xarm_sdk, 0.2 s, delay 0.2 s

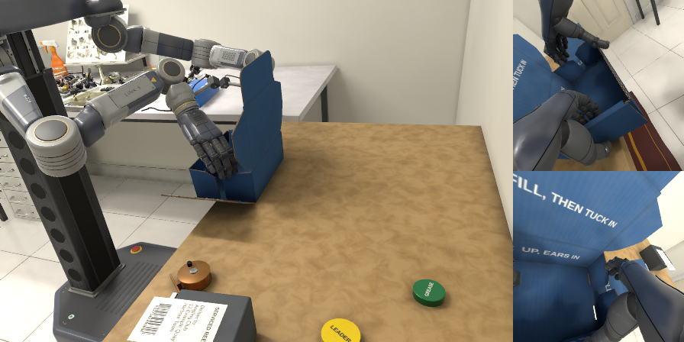R 539 -67 831, 5 -1 -100, 85 -52 4, 96, tips 15 -30 111, 21 123 112, 4 120 116, -12 118 115, -28 113 96. L 559 108 791, 4 -1 -100, -9 100 -1, 45, tips 15 -23 124, 21 -81 125, 4 -84 125, -13 -78 122, -27 -69 109. Base. Camera 991 -797 1246, -38 80 -46, 92 37 -12
right.set_servo_cartesian([538.8, -67.3, 830.7, 177.5, -1.1, 58.6])
right.set_gripper_position(850)
right.move_thumb(14.7, -29.6, 111.0)
right.move_index(20.8, 122.6, 112.5)
right.move_middle(3.6, 120.0, 115.8)
right.move_ring(-12.3, 118.4, 114.5)
right.move_little(-27.8, 112.5, 96.3)
left.set_servo_cartesian([558.9, 107.6, 791.4, -179.4, 2.1, -174.5])
left.set_gripper_position(398)
left.move_thumb(14.9, -22.7, 124.5)
left.move_index(21.1, -81.4, 124.9)
left.move_middle(4.0, -83.8, 125.1)
left.move_ring(-12.5, -77.8, 121.7)
left.move_little(-27.3, -69.3, 109.2)
base.move(0.0, 0.0, 0.0)

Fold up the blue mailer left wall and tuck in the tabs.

right.set_servo_cartesian([539.4, -67.5, 828.9, 177.9, -1.0, 58.5])
right.move_thumb(14.8, -28.1, 111.9)
right.move_index(21.0, 121.0, 113.4)
right.move_middle(4.4, 120.5, 116.0)
right.move_ring(-12.4, 118.3, 114.6)
right.move_little(-28.7, 114.9, 94.2)
left.set_servo_cartesian([558.3, 113.6, 785.6, -182.3, 1.8, -174.7])
left.set_gripper_position(347)
left.move_thumb(15.1, -29.0, 124.5)
left.move_index(21.1, -81.5, 124.9)
left.move_middle(4.1, -84.0, 125.2)
left.move_ring(-12.5, -77.6, 121.8)
left.move_little(-26.9, -70.4, 109.2)
base.move(0.0, -0.1, 0.0)
